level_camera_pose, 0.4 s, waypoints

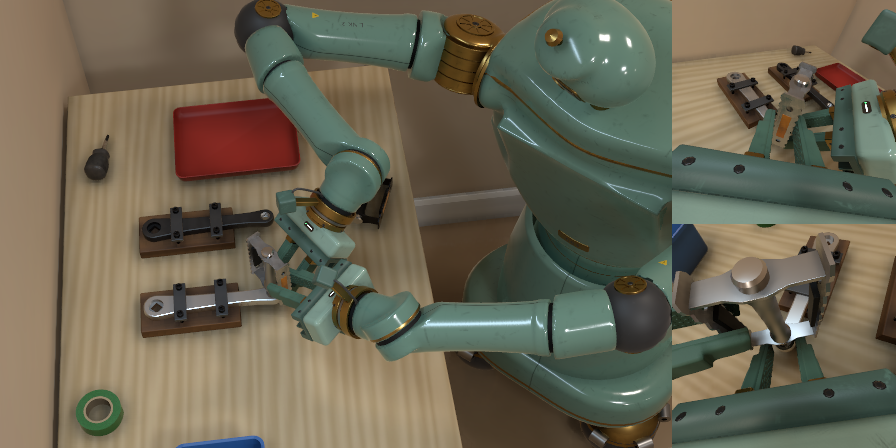R -114 1374 875, -55 71 -44, -63 -1 78, 27. L -104 1319 840, -74 38 56, 61 0 80, 23. Camera 2216, -2 81 58, 100 2 0
R472843469445571456437499578027 L474830460426538556561500580023

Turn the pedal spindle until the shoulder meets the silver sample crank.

R470844470482572433403499524027 L478829465415538537540499592021
